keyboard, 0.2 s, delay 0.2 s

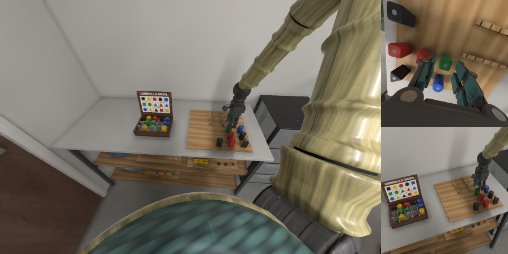R 261 562 586, 0 100 0, 7 0 100, 44. Base. Head -24 46. Camera 660, 0 72 70, 100 0 0

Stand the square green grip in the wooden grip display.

> f5 q2
